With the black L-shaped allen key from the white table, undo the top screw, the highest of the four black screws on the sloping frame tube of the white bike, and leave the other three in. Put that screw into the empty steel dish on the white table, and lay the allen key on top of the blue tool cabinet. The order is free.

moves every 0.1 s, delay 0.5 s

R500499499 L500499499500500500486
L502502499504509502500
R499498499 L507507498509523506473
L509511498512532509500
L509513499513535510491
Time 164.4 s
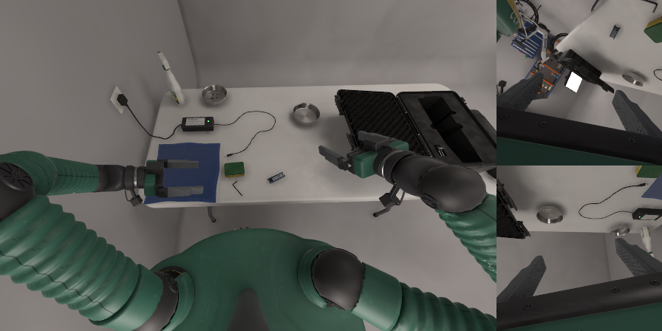C562 R566615333481562576406512467110e618599220 L463641319592534518470534589110e424553270 E494561

L508513498514535510500
L508512498515535508496
L507512498515536507500
L506512499514536505500
R500499499 L506512500514536504500
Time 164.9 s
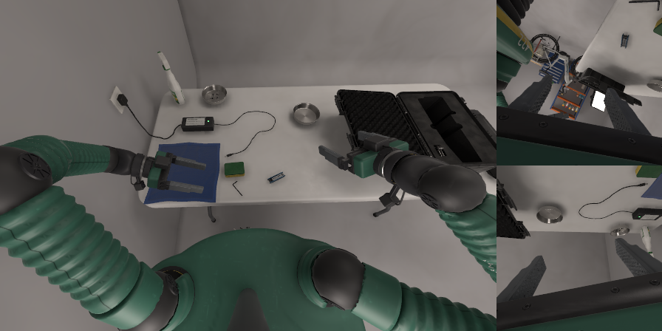C562 R566615333481562576406512467110e618599220 L466645318591541492499521598076e425556276 E494561

L505512501514536502500
L505511501514536501500
L504511502513536501500
L504511502512537500500
L504511503512537499500
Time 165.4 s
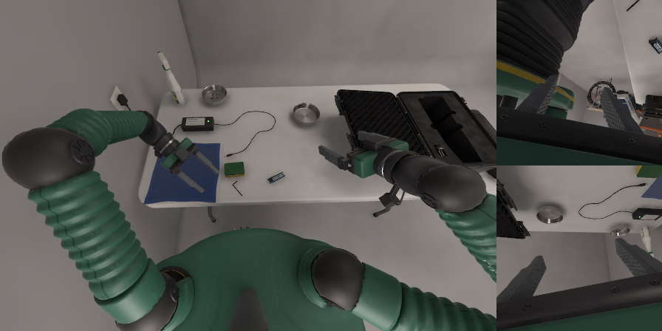C562 R566615333481562576406512467110e618599220 L469652318566559453558500581070e430563288 E494561

L504510504511537498500
L503510504511537498500
L503510505510538497500
L504510506509538497500
L505510507509538497500
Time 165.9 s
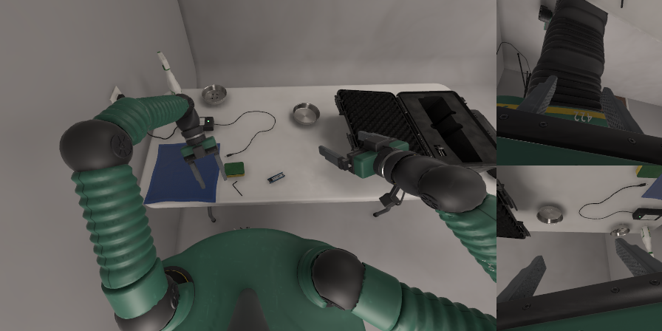C562 R566615333481562576406512467110e618599219 L472659320527573437596487526070e440568296 E494561

L505510506508538497500
L505510507507538496500
L505509508506538496500
L506509508506538497500
L506509508506538497500
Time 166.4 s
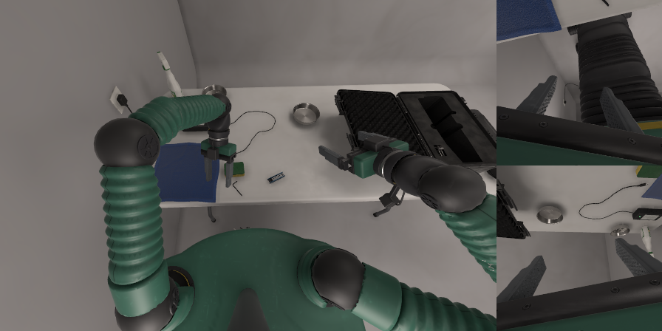C562 R566615333481562576406512467110e618599219 L474665323490583445589483458070e451570299 E494561

L508509508506538497500
L508508509506538498500
L508508509505539498500e503493493
L508508509504539499500e500493493
L509509509504538499500
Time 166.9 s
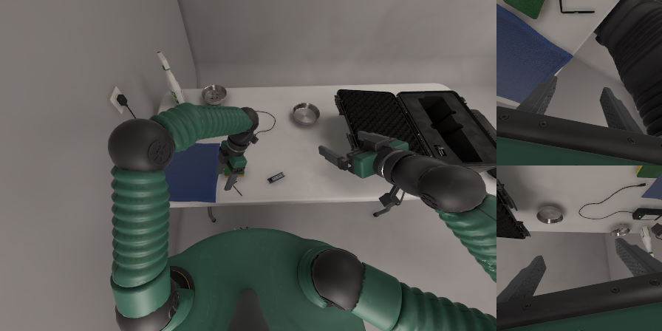C562 R566615333481562576406512467110e618599219 L477670327465589472540487409070e458567296 E494561

L510510509505537499500
L509514508505535499500
L509521507504532500500
L506529506503524500500
L502536505501515499500
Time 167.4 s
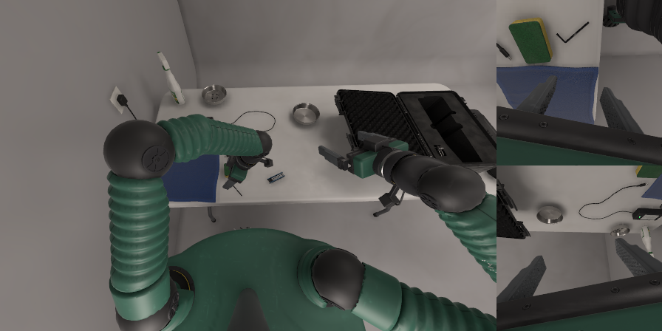C562 R566615333481562576406512467110e618599220 L482676333461592506471494405070e460563292 E494561

L498540504501507499500
L497540503e510527521
L497529501
L498513500
hold
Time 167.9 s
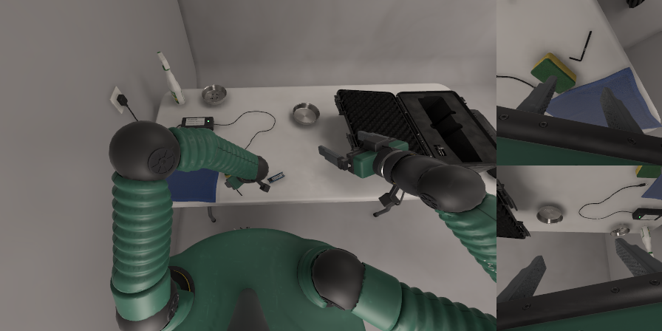C562 R566615333481562576406512467110e618599220 L486687337471591531425499433070e463563292 E494561

hold
hold
hold
hold
L498497499
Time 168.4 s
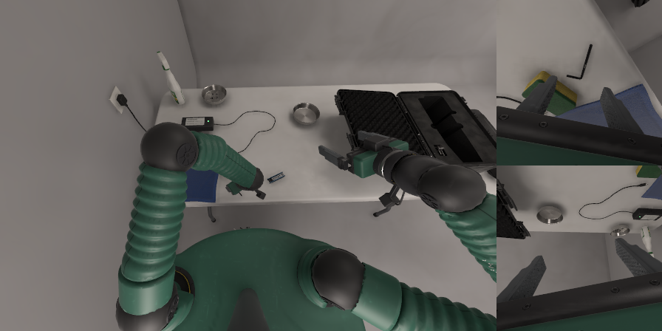C562 R566615333481562576406512467110e618599219 L486702338473591533423500436070e466573299 E494561

hold
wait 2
L497502501500500500481
L495506502500500500462
L494508502
L495509502500500500467
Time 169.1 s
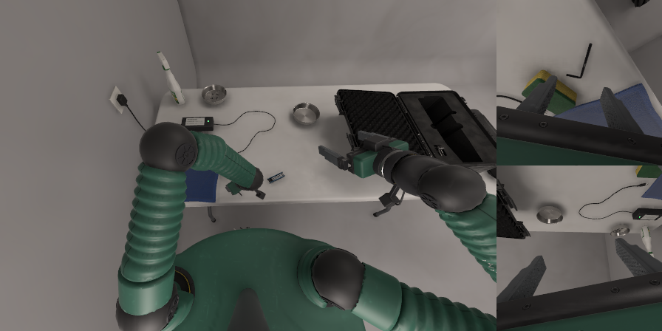C562 R566615333481562576406512467110e618599220 L485701338473591533423500436070e466573299 E494561

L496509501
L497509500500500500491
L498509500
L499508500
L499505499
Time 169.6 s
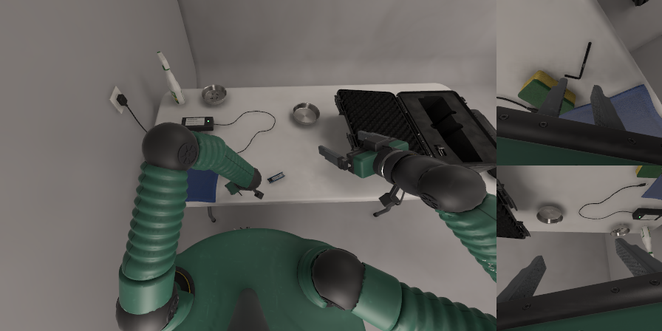C562 R566615333481562576406512467110e618599220 L484704339473591533423500436039e466574300 E494561

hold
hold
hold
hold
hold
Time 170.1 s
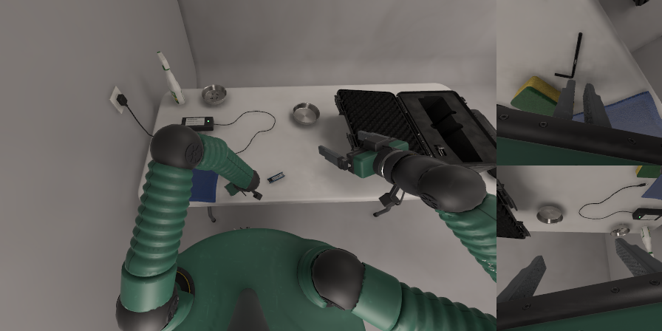C562 R566615333481562576406512467110e618599220 L483710340473591532423500436015e467578303 E494561

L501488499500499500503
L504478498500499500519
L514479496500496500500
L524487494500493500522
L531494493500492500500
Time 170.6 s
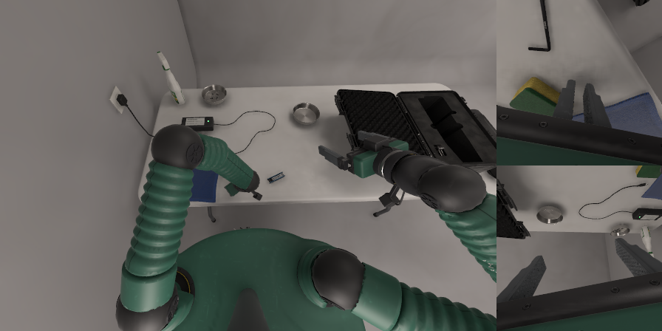C562 R566615333481562576406512467110e618599220 L483710340473591532423500436015e467579303 E494561

L532497493500492500522
L532497492500492500500
L529496492500492500500e516512502
L519497495
hold
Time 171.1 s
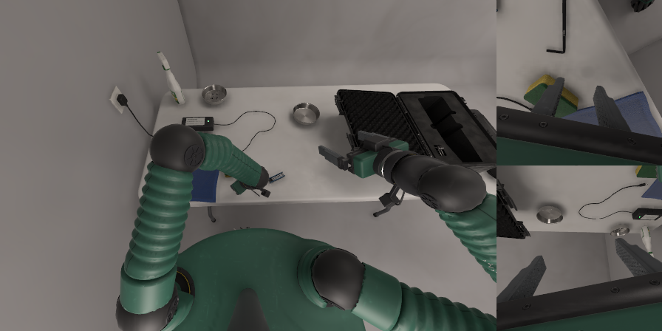C562 R566615333481562576406512467110e618599220 L490703338471591530428500431053e469575301 E494561

hold
hold
hold
L497502501501500500480
L495505502501500500461
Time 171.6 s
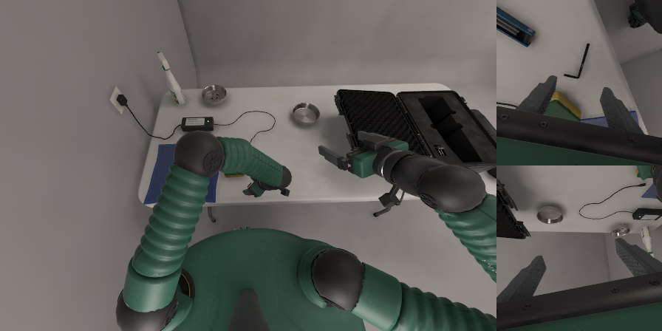C562 R566615333481562576406512467110e617599220 L504702335467591527436499423070e477581301 E494561

L494507502
L494508503500501500465
L495509502
L497509501500500499489
L499508500
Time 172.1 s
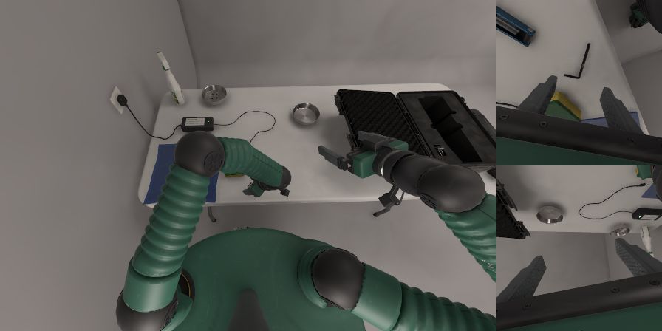C562 R566615333481562576406512467110e618599220 L503703336467590527436500423062e477581301 E494561

L499508500500500500500
L499505499
hold
hold
hold
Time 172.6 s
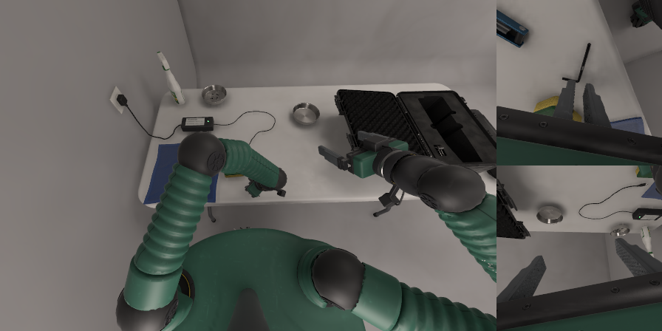C562 R566615333481562576406512467110e618599220 L501708337468591527436500423015e477584303 E494561

hold
L500501499
L500503499
L499504499
L499504499
L500504499
L500504500
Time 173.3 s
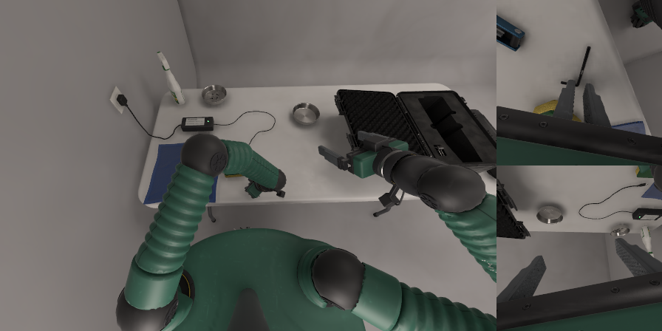C562 R566615333481562576406512467110e618599220 L501710337468591527436500423015e478586303 E494561

L499499499
hold
hold
hold
hold
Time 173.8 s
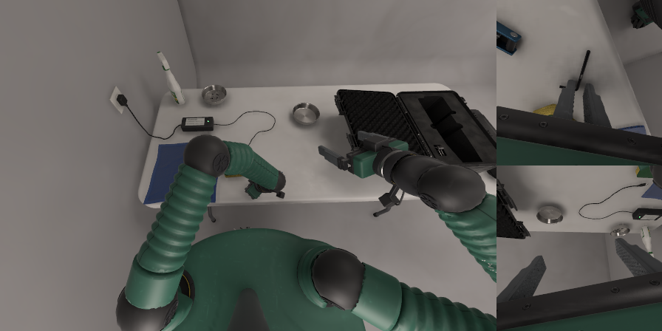C562 R566615333481562576406512467110e618599220 L501713337467591527436500423015e479588304 E494561

hold
L500499500
L500500500500500500485
hold
hold
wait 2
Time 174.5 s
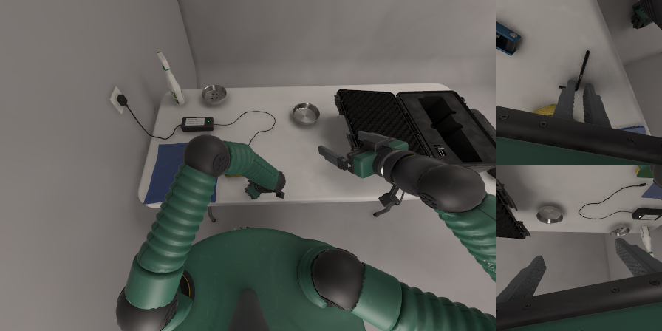C562 R566615333481562576406512467110e618599220 L501713337468591527436500424015e479587304 E494561

hold
L500482497
L501464496
L502454496
L501453496500499500500
L499452497501495498500
L495453497502491496500
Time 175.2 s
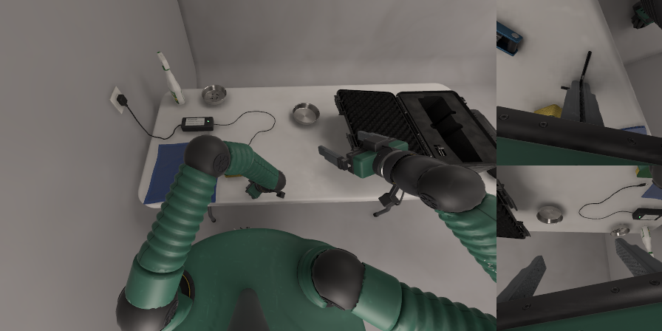C562 R566615333481562576406512467110e618599220 L501713337468591527436500423003e479588304 E494561

L488457499503485493500
L483462500503480491500e474475483
L479469501504476489500e474478484
L478476502505474488500
L477480502505474488500
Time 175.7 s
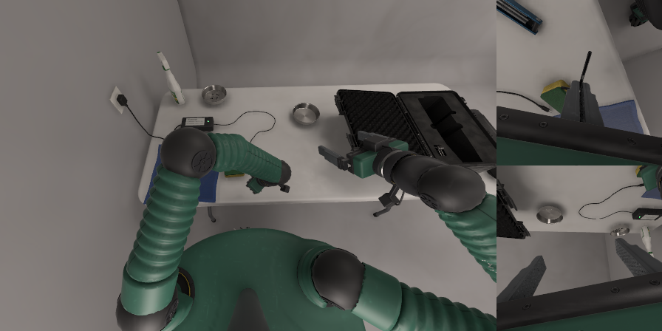C562 R566615333481562576406512467110e618599220 L502691336469591527437502422003e473573297 E494561

R496498500 L477481502505474488500
R480496510503496503500e511508523 L478481502505474488500
R463494520506492506500e515508537 L478481502505474488500
R454493527507490507500e513501542 L478481504505474488500
R452493527507489507500e507493540 L477481504505474487500
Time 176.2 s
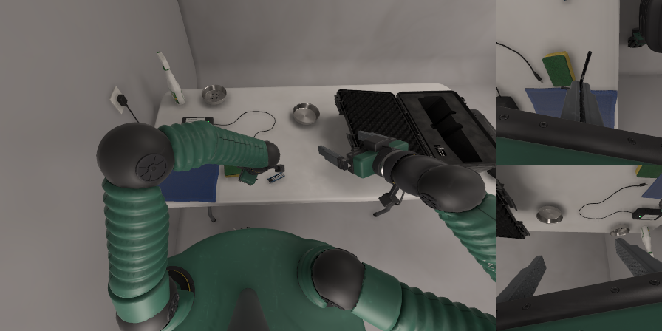C562 R566615333481562576406512467110e618599220 L494674336475594524470516406003e461559287 E494561

R451492526507489508500 L476481503505474487500
R451491525507489508500e501488537 L477480502505474488500
R452491525507490508500e499487537 L478480503505474488500
R453492525508490508500e497492541 L477481503505474488500
R453492525508489508500 L477481503505475488500
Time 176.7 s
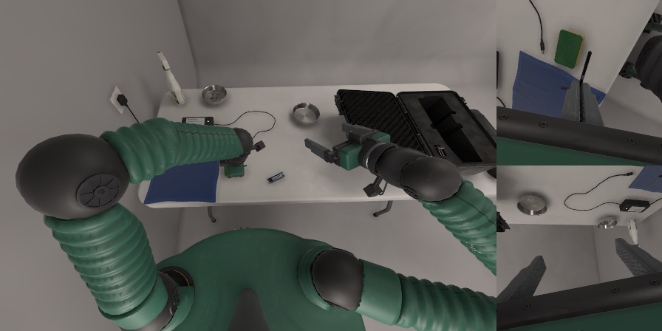C562 R554613341470556577409508459110e622599232 L483664338485596524520526406003e453550275 E494561

R453492525507489508500 L477481504505475488500
R453491525507490508500 L477480504505474488500
R456492523507491507500 L477480503505474488500
R472495514505494505500 L476480503506474488500
R489497505 L476480503506474488500
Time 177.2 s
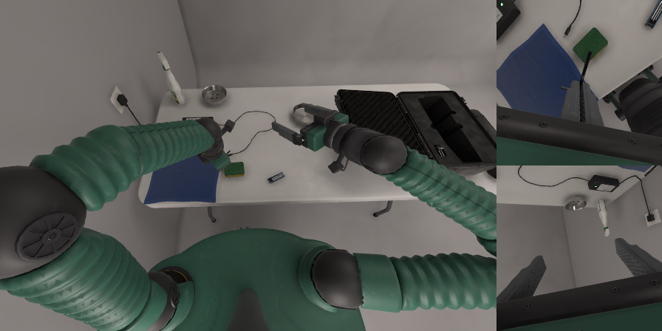C562 R529610355449542575418502443110e622593253 L472655340495596528567524429003e449545262 E494561

R499497499 L477480502505474488500
L477480502505475488500
L475480504506475488500
L477482504506476488500
L485488502503484492500
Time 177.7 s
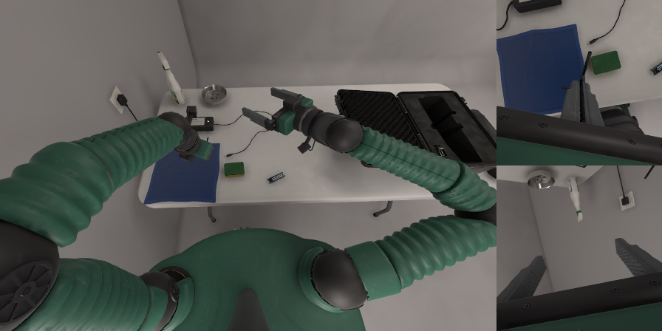C562 R508607366433527569429500430110e619597277 L460645342501593536595511470003e451542249 E494561

hold
hold
hold
hold
R499498498
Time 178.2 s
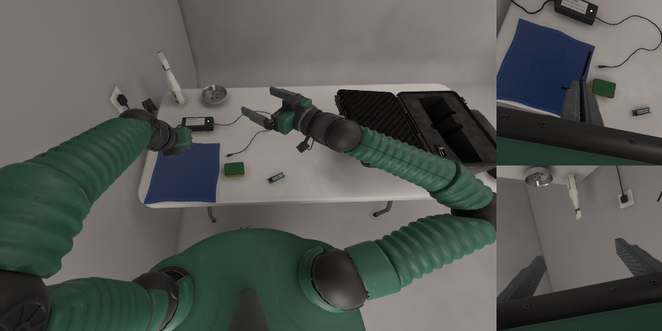C562 R508607367432526569429500430110e619598278 L448636345502589546598490515003e453542242 E494561

R498496497 L499499498
hold
hold
hold
E496499
E479494
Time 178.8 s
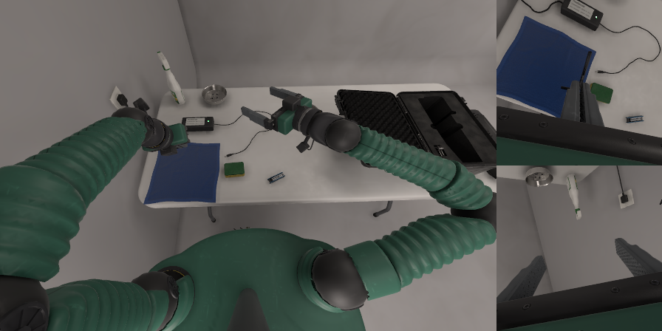C562 R508607367432526569429500430110e619598278 L447635345502588547597487520003e453542242 E494561

E451485
E418475
E388466
E365459
E350455
E346454
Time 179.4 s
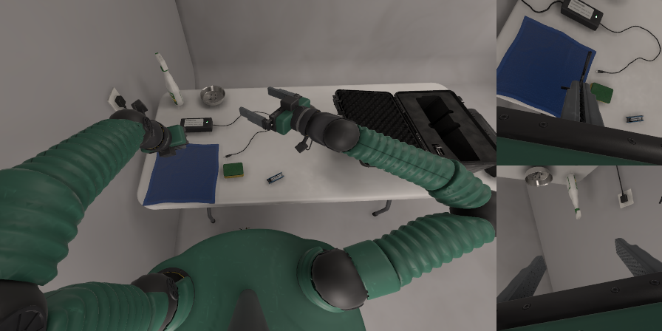C561 R504607366431526567430500428110e618598280 L444635343501588547597488523003e453542241 E492561

E352455
E368460
E393468
E426478
hold
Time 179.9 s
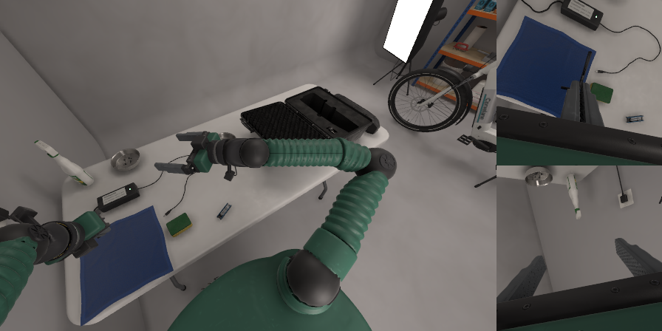C551 R432609344405526517482500402110e574600335 L395637291474588539568488573003e460544211 E458551

hold
hold
hold
hold
hold
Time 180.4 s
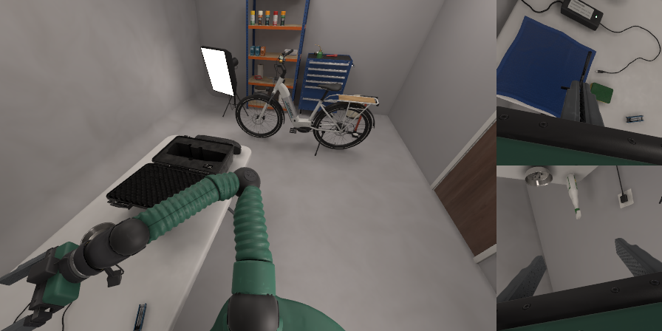C540 R380612278414526457545500411110e499604357 L382640214456588516510488599003e482547189 E422540

hold
E503500
E520501
E546503
E578505
E608508
E633509
E649511
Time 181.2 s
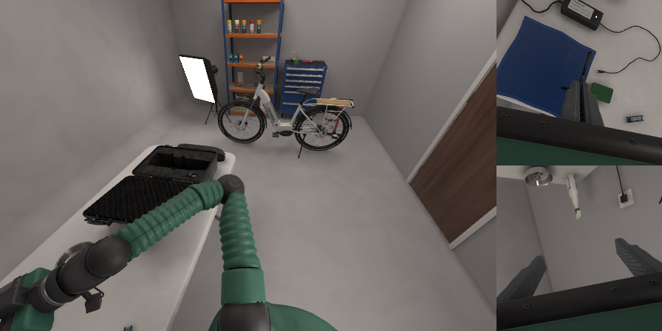C538 R377613267418526449553500415110e487604356 L385641203455588512501488599003e486548187 E416538

E657511
E655511
E644510
E624509
E597507
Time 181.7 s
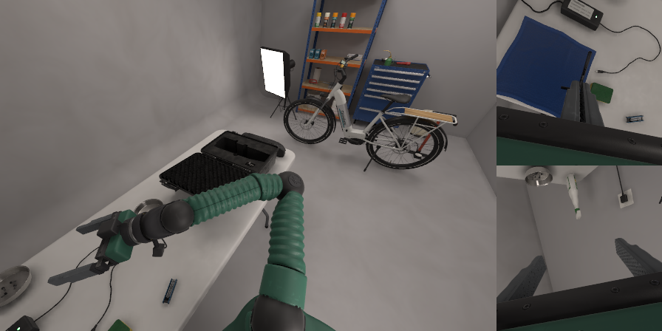C540 R402612315404526488513500401110e540604351 L383640254464588529542488590003e469547198 E441540

E565505
hold
hold
hold
hold
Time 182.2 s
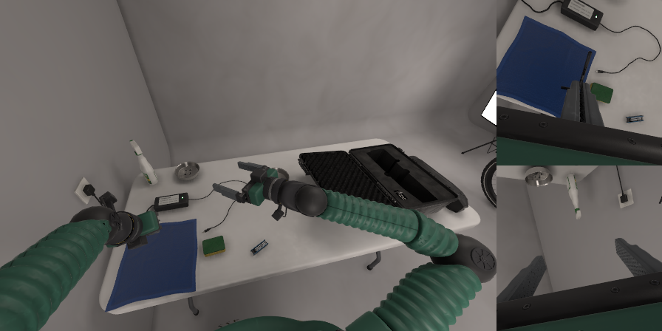C543 R492611362425526561437500422110e613603287 L435639334496588546594488531003e453546233 E487543

hold
hold
hold
B499496496
B497486485
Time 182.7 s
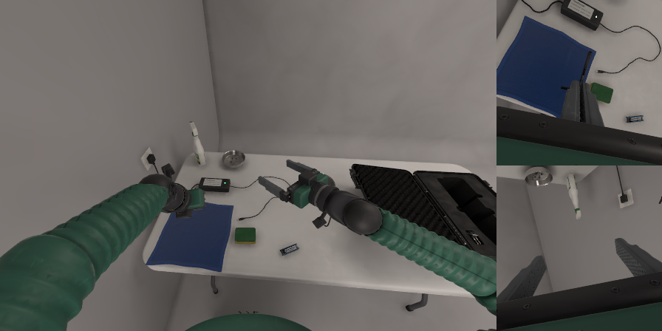C544 R522611361440526576421500438110e622602261 L459639346507588546599488509003e454546244 E500544

B493472470
B489459456
L511496497501500502500 B486449446
B485444440
B485445440
B487451445
B489460455
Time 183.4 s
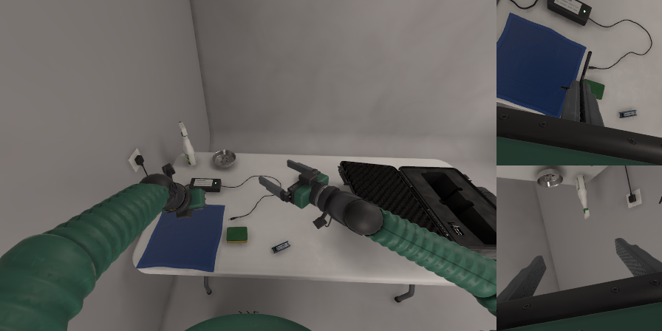C544 R523611361441527576421500438110e625602262 L461640346508588546599486509003e457546243 E500544

B492472468
B496486484
B500492490
B502484482
B503469467
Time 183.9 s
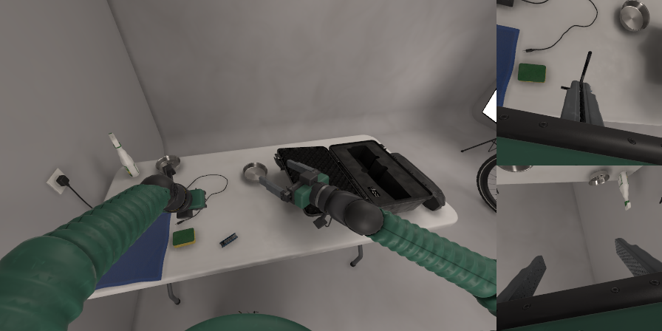C544 R521611361440525576421499438110e617602263 L458639346506588547599489509003e449546243 E500544

B503455454
B503445445
B503441440
B503443441
B503451447
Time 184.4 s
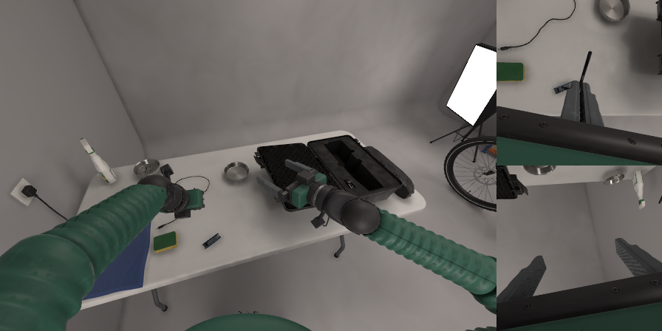C544 R522611361441527576421501438110e624602263 L460640346508588547599486509003e457546243 E500544

B503462457
B502475470
B501488486
B502492490
B508483479
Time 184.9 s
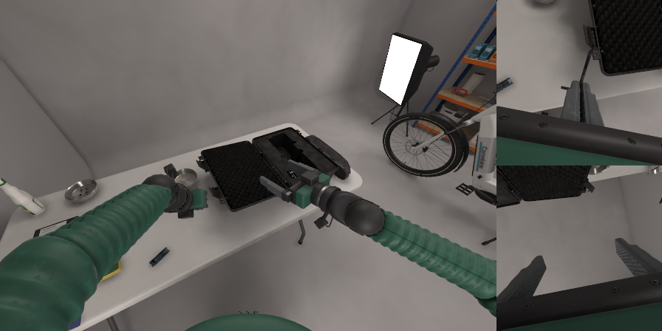C544 R522611361440526576421499438110e622603259 L460639346506588546599489509003e453546242 E500544

B514468463
B518455450
B520447441
B521444438
B520448440
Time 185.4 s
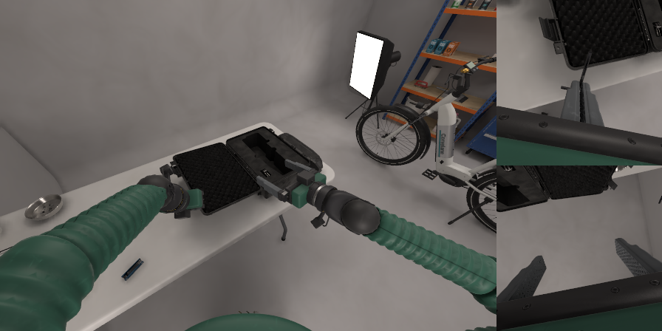C544 R520611361440526576421500438110e621602263 L458639347507588547599487509003e454546243 E500544

B517456448
B513468460
B509481475
B504493490
B504497497
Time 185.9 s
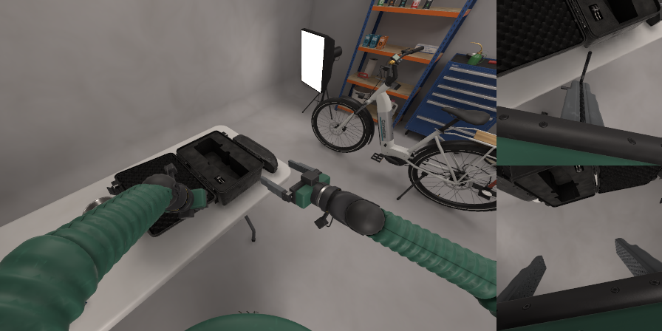C544 R523611361440526576421499439110e619603260 L460639346506588546599488509003e451546240 E500544

B510495498
B518490496
B525485494
B532481492
B538478490
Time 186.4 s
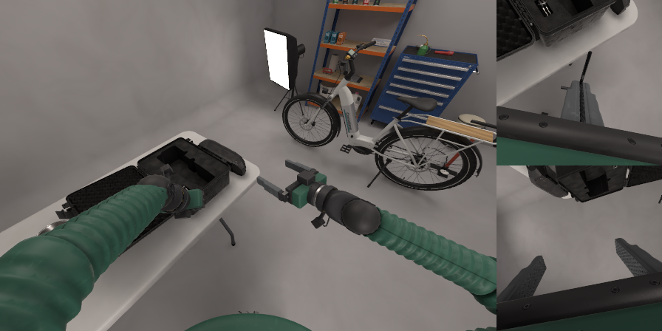C544 R519611361440526576421499438110e619602261 L457639346506588547599488509003e451546243 E500544

B543476488
B547474487
B552471487
B555469486
B558468484
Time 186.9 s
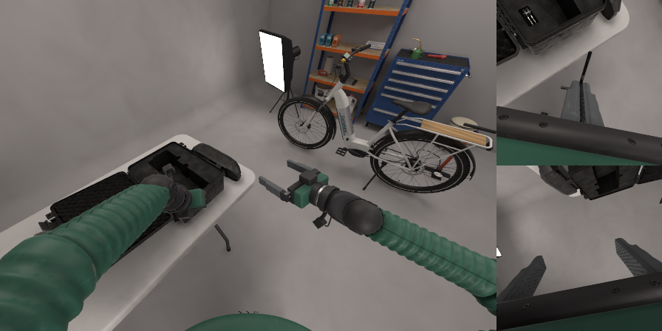C544 R522611361441526576421500439110e622602259 L460639347507588547599488509003e454546242 E500544

B560466484
B561465484
B561465483
B561466483
B560466484
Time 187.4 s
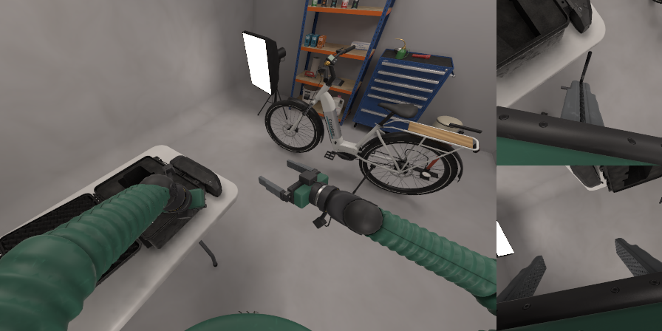C544 R522611361441526576421500438110e621602258 L460639347507588547599488509003e453546240 E500544

B558467485
B555469485
B551471486
B547473487
B543476489
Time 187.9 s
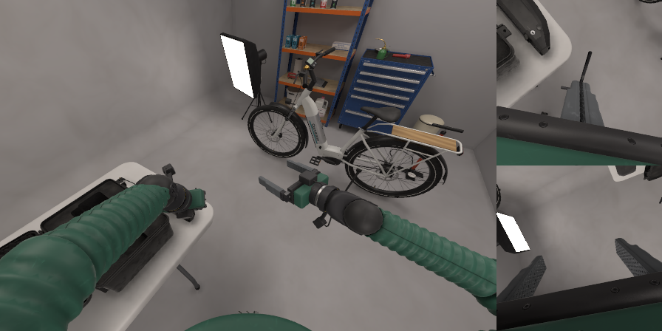C544 R522611361440526576421500438110e620602258 L459639346506588547599488509003e453546240 E500544

B537479490
B531483492
B525486493
B518490495
B511494497
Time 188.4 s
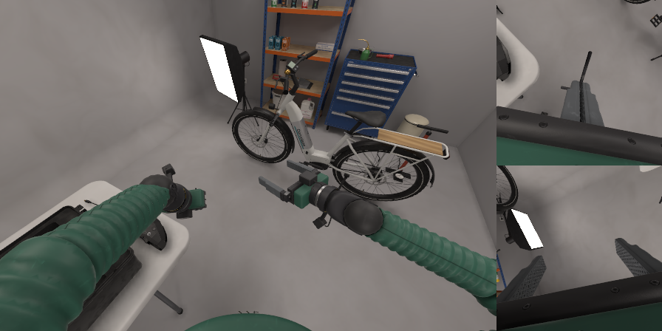C544 R521611361440526576421499438110e621602258 L459639346506588546599488509003e453546240 E500544

B505498499
B504498499
B510497497
B519494495
B527492493
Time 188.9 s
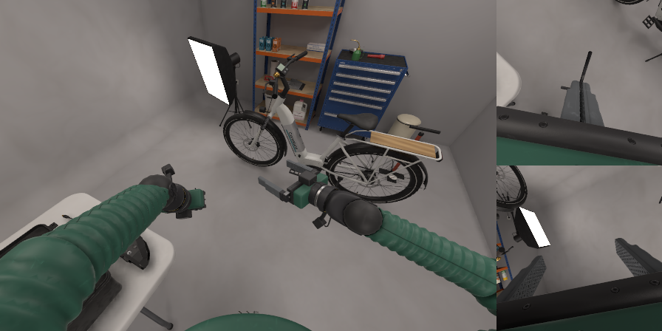C544 R521611361440526576421499438110e621602259 L459639346506588546599488509003e453546242 E500544

B533489491
B540487490
B546485488
B552484486
B557483485
